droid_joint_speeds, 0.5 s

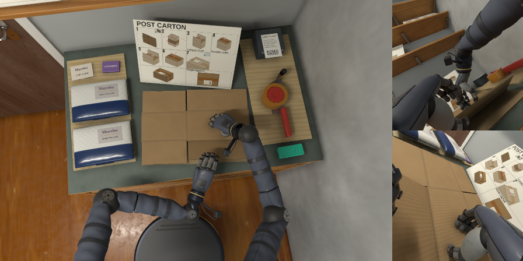R joints 41 32 -31 76 63 -67 -30, 631 -223 826, 2 1 -100, 69 72 2, 40, tips 15 22 124, 21 77 125, 4 76 125, -12 77 122, -28 79 109. L joints 59 0 -110 94 -37 -81 105, 487 -186 879, 74 -32 -58, -54 23 -81, 47, tips 15 -16 124, 21 -78 125, 4 -77 125, -12 -78 122, -28 -80 109. Torso joints 672. Base. Camera 352 -105 2034, 23 -1 -97, -4 -100 0

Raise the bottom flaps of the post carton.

[0.00, 0.00, 0.00, 0.00, 0.00, 0.00, 0.00, 0.56, 0.000, 0.000, 0.000, 0.000, 0.000, 0.000, 0.000, 0.000, 0.000, 0.000, 0.000, 0.000, 0.000, 0.000, 0.000, -0.01, -0.02, -0.01, -0.12, -0.08, 0.05, 0.08, 0.51, 0.000, 0.000, 0.000, 0.000, 0.000, 0.000, 0.000, 0.000, 0.000, 0.000, 0.000, 0.000, 0.000, 0.000, 0.000, 0.000, 0.000, 0.000, 0.000]
